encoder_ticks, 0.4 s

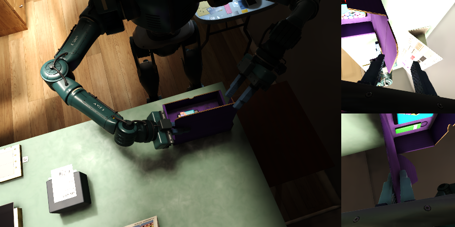R joints 95 41 -96 79 -30 57 -71, 545 -68 467, -1 87 -50, -100 -1 1, 9. L joints 103 41 -76 90 -71 64 -50, 547 76 597, 35 -66 -66, 88 -1 47, 50. Torso joints 439. Base. Camera 817 -151 1259, -39 6 -92, 27 96 -6
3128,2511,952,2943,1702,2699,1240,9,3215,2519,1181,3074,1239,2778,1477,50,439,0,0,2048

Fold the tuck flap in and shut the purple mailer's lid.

3128,2510,952,2941,1702,2700,1240,0,3283,2358,1121,3022,1060,2730,1597,50,439,0,0,2048
